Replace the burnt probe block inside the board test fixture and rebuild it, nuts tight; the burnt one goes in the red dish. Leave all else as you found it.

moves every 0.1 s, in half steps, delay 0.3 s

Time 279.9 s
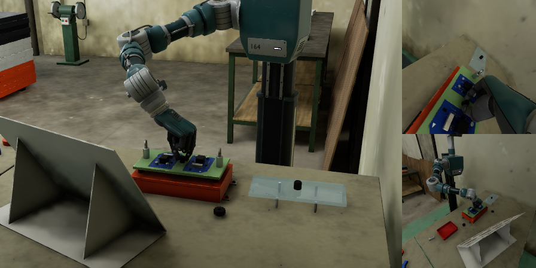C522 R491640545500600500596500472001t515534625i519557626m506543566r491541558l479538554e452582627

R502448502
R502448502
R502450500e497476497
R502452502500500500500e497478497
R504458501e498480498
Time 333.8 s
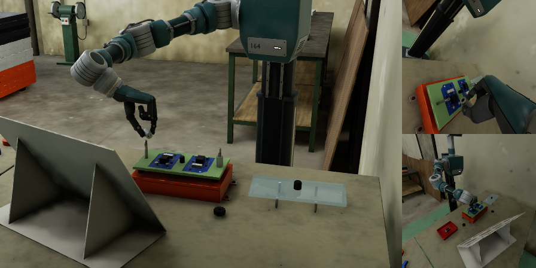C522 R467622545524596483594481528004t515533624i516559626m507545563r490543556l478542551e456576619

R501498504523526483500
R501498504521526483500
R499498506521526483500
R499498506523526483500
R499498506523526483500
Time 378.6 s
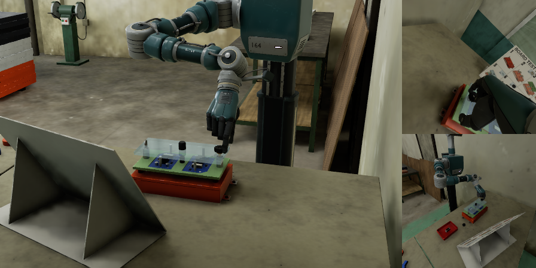C522 R522630544501600500473500404035t515514624i515585626m506544574r490540566l478539560e459574614

R484500503i498492500e491492508
R487500507i499491499
R490500510i500489499
R492500512i500488499
R492500512i501487500
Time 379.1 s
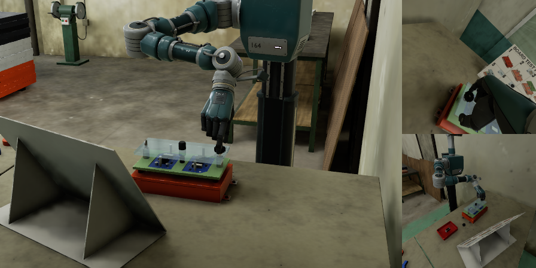C522 R518630544500600500473500404036t515514624i514587626m506544574r490540566l478539560e458573616

R495500513i502486500
R499500515i502487500
R503500514i502488499
R505500515i503489499
R505500515
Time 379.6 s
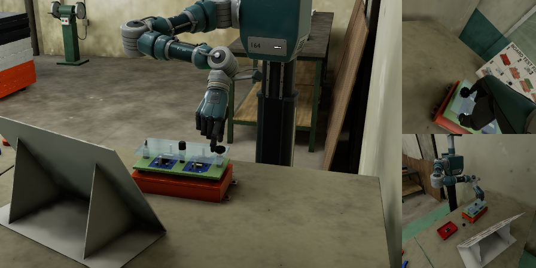C522 R514630546500600500472500404033t515514624i513581625m506544574r490540566l478539560e455573619

R509500514
R515500511
R514500509i502498500
R511500506i501502501
R513500505i501504501
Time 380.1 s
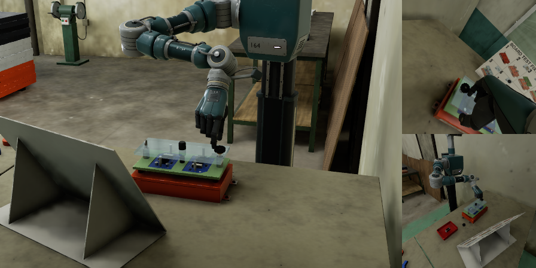C522 R515630549500600500472500404028t515515624i515571624m506544574r490540566l478539560e454573620

R517500503i500505501
R516500501i500507501
R514500499i499507500
R514500499i499508500
R513500495i500509500
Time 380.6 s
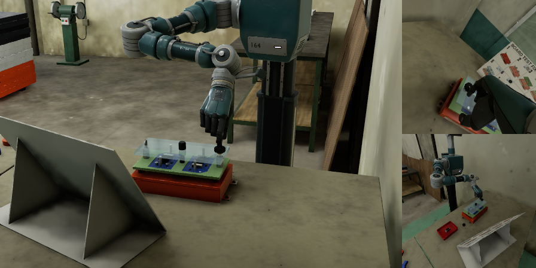C522 R518630550500600500472500404028t515515624i516572625m506544574r490540566l478539560e455574619

R512500491i500509501
R514502491i500510501
R514502489i500512501
R512502487i500513500
R505502487i500513500
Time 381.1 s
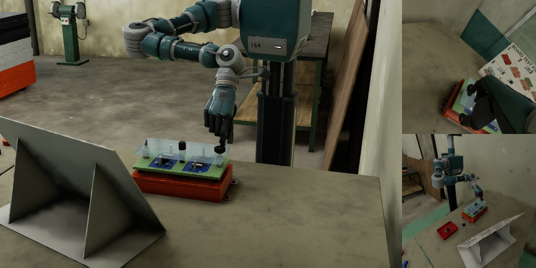C522 R520630550500600500472500404029t515515624i515574625m506544574r490540566l478539560e457574617

R501500485i500513500
R499498486e501492496
R495498487
R494500489i498506499
R492498491i498502499
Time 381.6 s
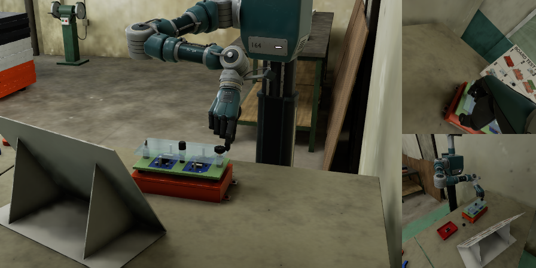C522 R523630547500600501473501404032t515515624i517580626m506544574r490540566l478539560e459575615

R490498492i497501499
R486498493i497501500
R482498494i497502500
R481498496i496502500
R502500502500500500500
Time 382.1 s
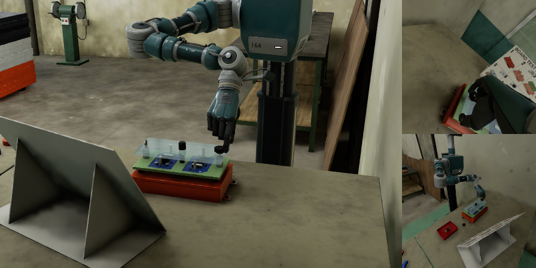C522 R522630545501600501473501404033t515514624i516582625m506544574r490540566l478539560e459574614

R505500503500502502500
hold
Ri498501500
Ri498500500
hold
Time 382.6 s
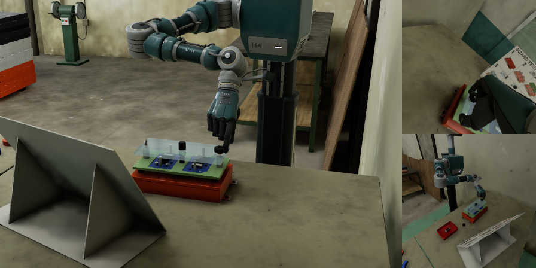C522 R522630544501600501474501403033t515514624i514582625m506544574r490540566l478539560e459574614

R496496501498504500500t500502500i499499500
R500486500t500504500i500495499
R500476500500502502500
R492476493500484502500i500495500
R483484487500466502500t500502500m500500499
R476492483500450500500t501507499i501493499m500500497r500500498l501501498
R473496481500444500500t500501500i500499500m500499500r501500500l501500500e472480532
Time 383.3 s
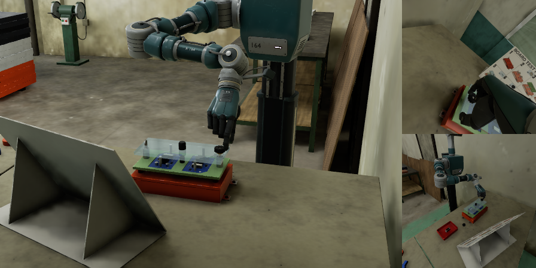C522 R522629544501600500473500404029t515517624i515579625m506544574r490540566l478539560e460573614

R478500482498450500500m500500501r500500501
R485506487498462500500t500497501l500500501
R492518493500478500500
R498526498t500499500
R502520502
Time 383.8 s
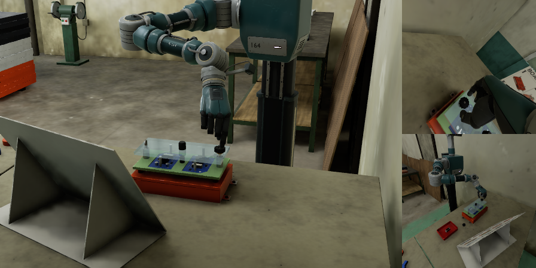C522 R516626540500600500513500401023t515521624i515574625m506543574r490540566l479539559e454569621

hold
hold
hold
R506502501t500505500i500495500
R508506500
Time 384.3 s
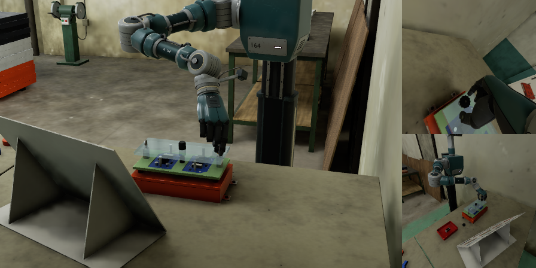C522 R515630539500600500522500403026t515519624i515575625m506544574r490540566l479539560e453570622

R508506500i500494500
Rt500504500i500494500
Rt500504500i500494500
Rt500504500i500494500
Rt500504500i500499500
Rt500501500i500496499
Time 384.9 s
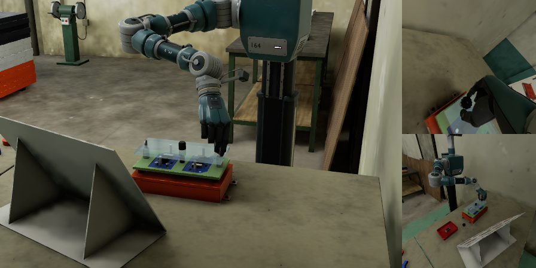C522 R516631539500600500522500402017t515524624i515569626m506544574r490540566l479539560e454571621

Rt501510497i502487496m500500499r500500499l500500499
Rt502523492i504474490m500500497r500500497l500500497
Rt504536484i507463482l501500497
Rt504538482i508461479m500500497r500500497
Rt505538482i508461479m500500497r500500497l501501498
Rm500500497l501501498
Ri508460479m500500497r500500497l500500498
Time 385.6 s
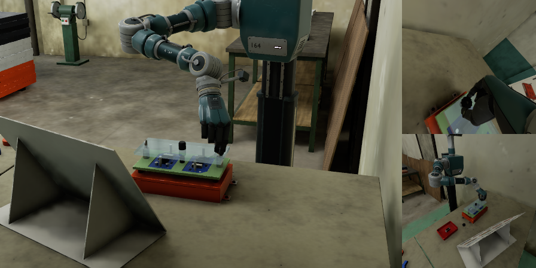C522 R516631539500600500522500403011t515529624i515565625m506544571r490540563l479539557e454571621

R504498501500504500500m500500497l500500498
R504498501500520500500m500500497r500501497l500500498
R504498501498536500500
R502498502498546500500m500500497r500501498l500501498
R502496502500546500500e518504478
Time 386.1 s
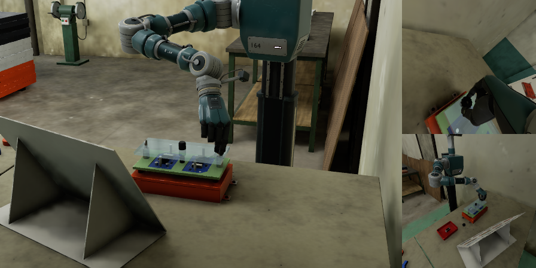C522 R516631539500600500520500402010t515529624i515565625m507544566r490540559l479540554e454571621

R502496500500536500500
R502496502500524502500t510537482m500501499r500501499l500501499
R500496502500518502500
R500498502500518500500
R502496502500518500500t511538482r499501499
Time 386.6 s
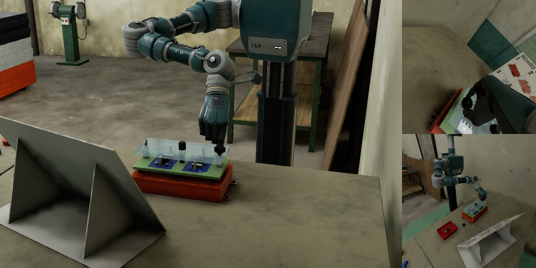C522 R516631539500600500488500401010t510529623i516565625m507544563r490541557l478541551e457573617

R502496502500518500500
R502496502500516502500
R502496502500516502500
R502496502500516500500
R502496502498518500500t512538482r500501500
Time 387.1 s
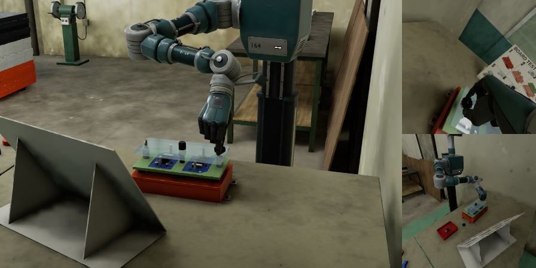C522 R516631539500600500472500404011t511529624i516565625m507545562r490542556l478542551e459575615

R502496502498518500500
R502496502500518500500
R502496502500516500500t513538481i507461479
R502500502500496500500
hold
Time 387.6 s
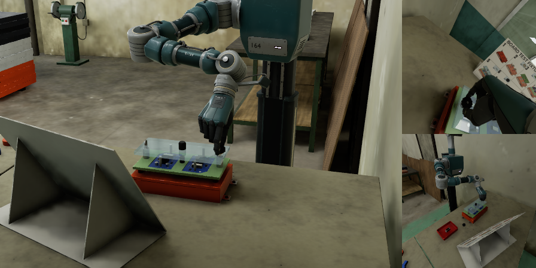C522 R516631539500600499459499409011t511529624i516565625m507545562r490543556l478542551e461576613

R502498502
hold
hold
Rt509528489i504471488
Rt503509498i501491498
Rt500499500i500501500
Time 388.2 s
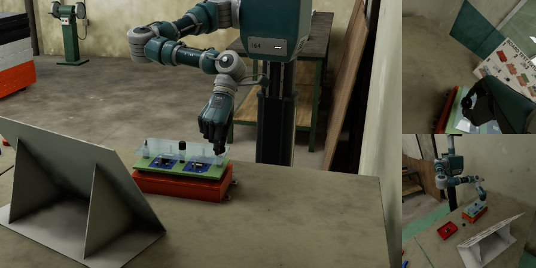C522 R516632539500600499459499409011t513529624i517565625m507545562r490543556l478542551e461577613

Rt500499500i499501500
Rt501499500i500501500
Rt501498500i500502500
Rt502493500i500506500m500499502r500499502l500499501
Rt502490500i499510499m500499506r500497503l500498504
Rt502493500i499506499m500500507r501497504l501497504
Rt501498500i499502500m500500506r500499506l501499505
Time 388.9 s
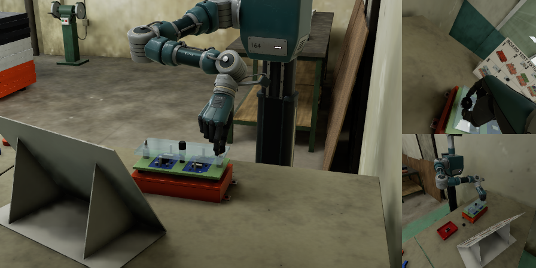C522 R516631538500600499458499409016t513525624i516569626m507545563r490543556l478542551e461577613

Rm500500505
Rm500499504r500499503l501500503
R502498502r500500502l500500502
Rr500500502l500500502
R502494502
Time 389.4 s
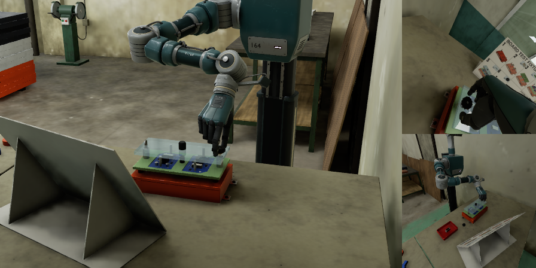C522 R516631538500600499458499409027t515518624i515576625m507544572r490540563l478539557e461577613

R502482502r500500501
R498468502
R477462505500492500500
R449468511500484500500
R420482517500476502500e440476572
R402494521500472502500e437476587
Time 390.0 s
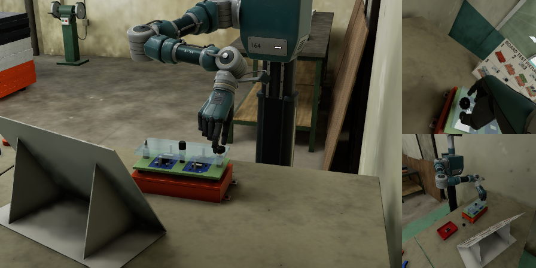C522 R516628539500600499458499409026t515518624i515576626m507543574r490540566l478539559e461575613

R396498522500468500500
R397500524502468500500
R396498522502468500500
R396498522500468500500
R396498522500468500500
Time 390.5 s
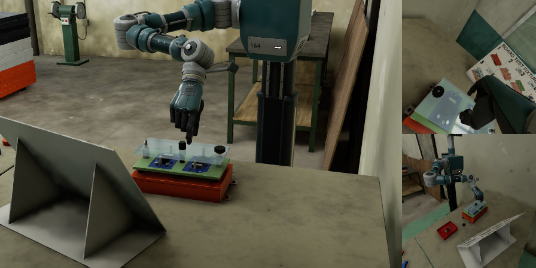C522 R498624542499600499475499403026t515518624i515576626m507543574r490540566l478539559e448570631

R397500524500468500500e483486557
R396498522500468502500
R398502522500468502500
R405518522502466500500
R416540520502468500500
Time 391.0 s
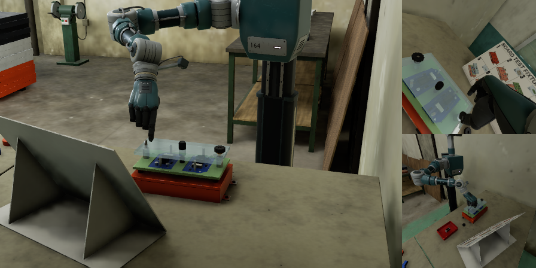C522 R468624548500600500506500400026t515518624i515576626m507543574r490540566l478539559e440567650

R446568514500480500500
R473590508
R493596504
R500586502e509532486
R504564501m500500501
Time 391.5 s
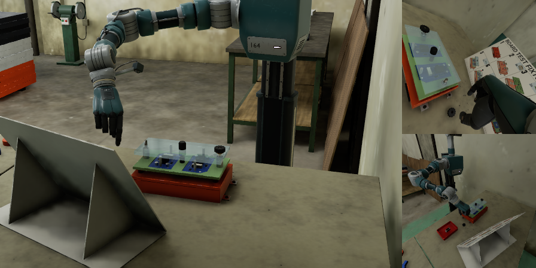C522 R445631553501600500531500405026t515518624i515576626m507543574r490540566l478539559e440571655

R502542502
R502520502
hold
hold
hold
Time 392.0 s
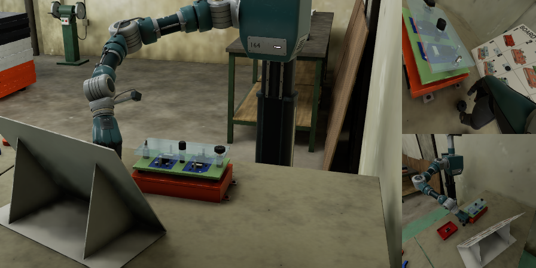C522 R443651553500600500531500405026t515518624i515576626m507543574r490540566l478539559e441578652

hold
R500508500
R498520500
R498526500
R500522502
R500512502
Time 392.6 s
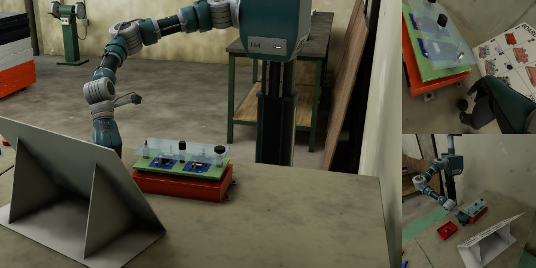C522 R443653553500600500531500405026t515518624i515576626m507543574r490540566l478539559e442579652

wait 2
Rt500502500i500497500
Rt500504500i500495500
Rt500504500i500495500
Rt500504500i500495500
Rt500503500i500494500
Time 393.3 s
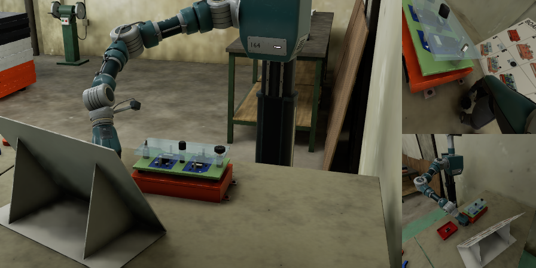C522 R442657553500600500531500405026t515518624i515575626m507543575r490540566l478539559e443582651

Rt500503500i500494500
Rt500503501i500494500
Rt500501500i500498499
Rt501505499i501494498m500500499r500500499l501500499
Rt501511497i501490497m500500497r500500497l501500497
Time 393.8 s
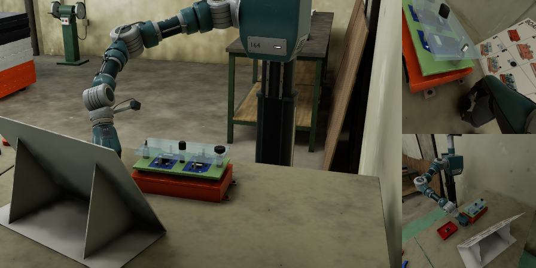C522 R442657553500600500531500405017t515524624i515567626m507543574r490540566l478539559e443582651

Rt501513497i502488497
Rm500500497r500500497l501500497
Rt501513497i502487496m500500497r500500497
Rm500500497l500500498
Rm500500497r500500497l500500498
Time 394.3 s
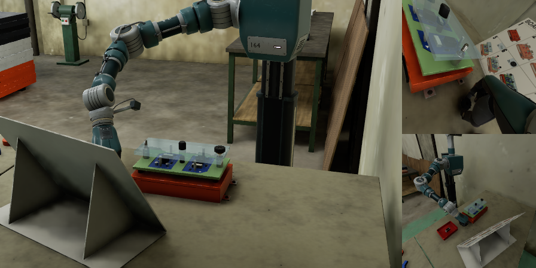C522 R442657553500600500531500405014t515525624i515564625m507543572r490540563l479539557e443582651

R504496501
R504484501t502513497i501488497m500500497r500501497l500501498
R502466502
R502440500m500500497l500501498
R502420500
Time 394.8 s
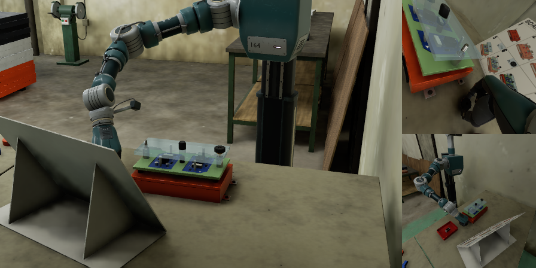C522 R442657553500600500531500405013t514525624i516564625m507543568r490540560l479539554e443582651

R504406499m500501498r500501499l500501499e490460508
R504396501e490456508
R510392500e491456508
R521398502m500501499r499502499e493460508
R551420499
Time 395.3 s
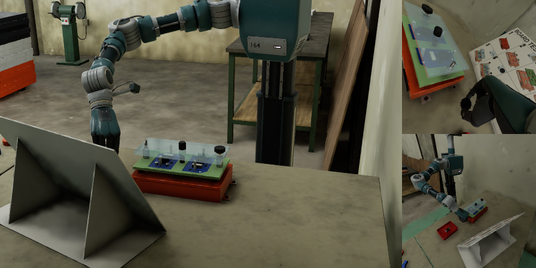C522 R442642553500600500531500405014t514525624i515564625m507544564r490541557l478541551e440575654

R577446498
R590474499
R586490500500498502500
R569500500
R549500498
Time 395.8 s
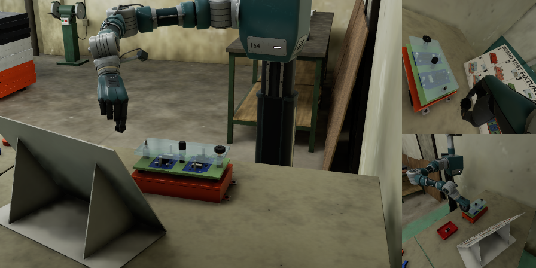C522 R449621553500600500532500405014t514525624i515564625m507545563r490543556l478541551e439566656

R526500499
hold
hold
hold
hold
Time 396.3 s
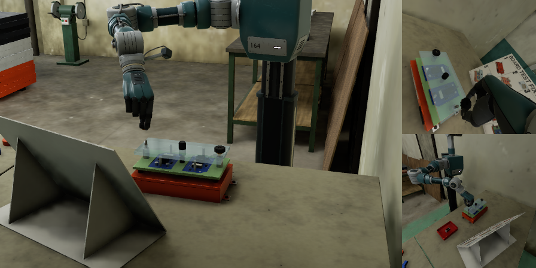C522 R466619552499600500532500405014t514525624i515564625m507545562r490543556l478541551e439565654

R502514502
R502528502
R502534502
R504530499
R504518499
hold
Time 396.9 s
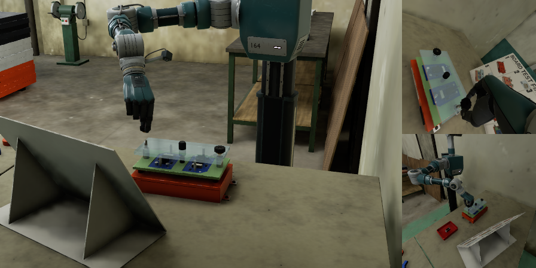C522 R466622552499600500532500405014t514525624i515564625m507545562r490543556l478541551e439566654

R502500502500500500500
hold
hold
R502502502
R502506502e500498500
R502508502500500498500e500500500
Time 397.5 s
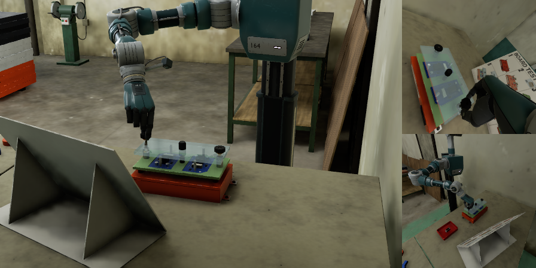C522 R466626552500600500533500405014t514525624i515564625m507545562r490543556l478541551e440568653

R504506501e500500500
R504510501
R502508502
R502508502
R502506502
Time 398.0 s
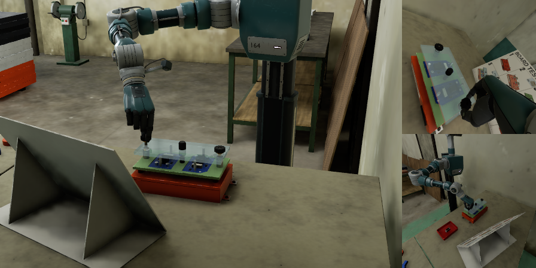C522 R466628552501600500533500405014t514525624i515564625m507545562r490543556l478541551e439568653

R504504501
R502498502
hold
hold
R504500501
hold
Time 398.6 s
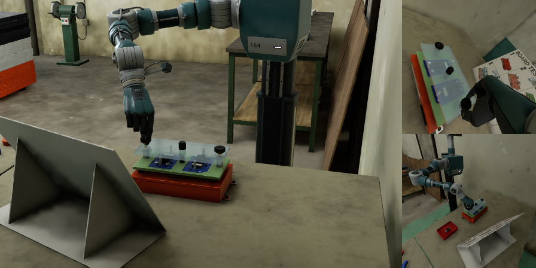C522 R466629552501600500532500405014t514526624i515564626m507545562r490543556l478541551e440568653

hold
R504500501500532502500e501512504
R504500501500562502500e503526503
R504500501500580502500t504513497e504534501
R502500502500582502500
R502500502498560500500
R504498501498528500500
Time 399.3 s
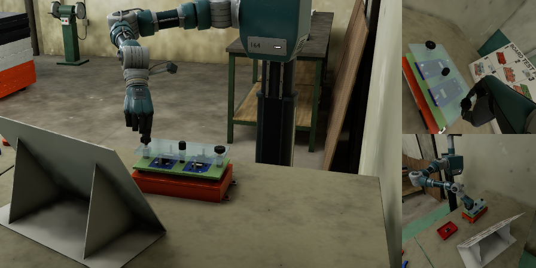C522 R466629552500600500519500402014t514526624i515564626m507545562r490543556l478541551e440571654

hold
hold
R494500528t503510498i501489497
R483498553t501504499i500495499
R487500562t498497500i500498499
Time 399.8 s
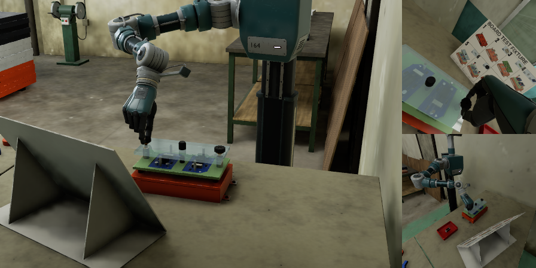C522 R466629552500600500472500404014t514526624i515564626m507545562r490543556l478541551e441575652

R503502553t498493501i501494499
R521500532t499494501i501498499
R526498515t500494501i500505500m500500502r500499502l500499501
R528500506t500490501i500511500m500499507r500498504l500499503
R529500502t500489500i500512500m500498507r500497505
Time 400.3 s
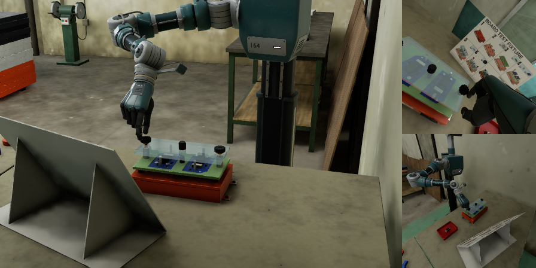C522 R464629562500600500472500404014t515527624i515567626m507545562r490543556l478541551e439573662

R530500496t500493500i500510500m499499507r500499506l501499505
R528500486i500510500m499500505
R522500477t501500500i501509500r500501503l500500503
R511500473i501510500m500500502r500500502l500500502e503498475
R497498476i500510500r500500502
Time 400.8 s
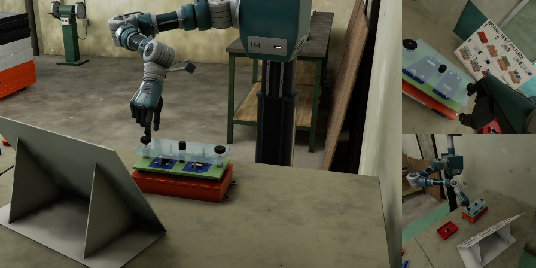C522 R470629565500600500472500404029t514514624i515574625m507543570r490540562l478540555e439574661

R484498481
R476498491l501500501
R471498498i498504500
R469498509
R471500516500502502500i497497500
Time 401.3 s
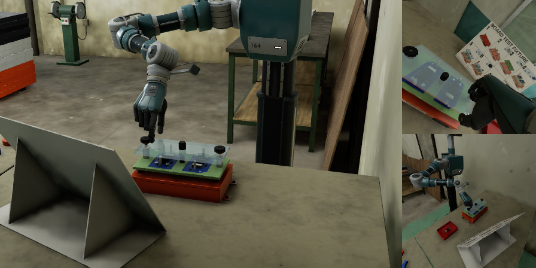C522 R472629559500600501472501404033t515514624i516581625m506543574r490541566l478540559e440575655

R480500523i498493500
R493500526i499490500
R508500527i500489501
R517500523i501488501
R528500515i502488500
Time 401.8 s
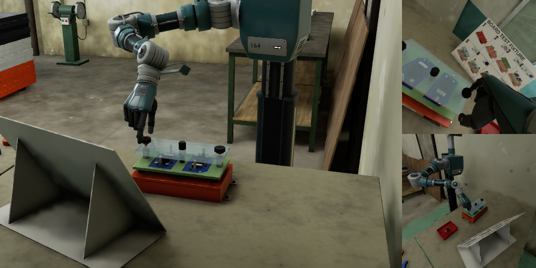C522 R466629559500600500472500404037t515514624i514589625m506543574r490541566l479540559e439574659

R534500505i503489500
R529500500
Ri502499500
Ri501503500
Ri500505500
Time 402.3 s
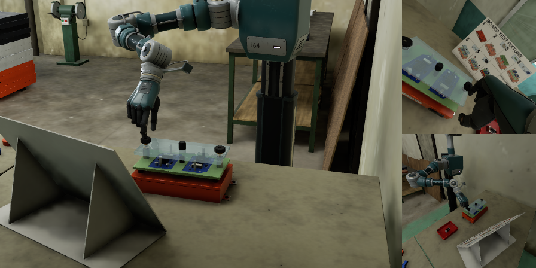C522 R468629565500600500471500404029t515514624i514574625m506543574r490541566l479540559e439574662

Ri499507500
Ri499507500
R507500494i499508500
R516500488i498508500
R519500482i499510501
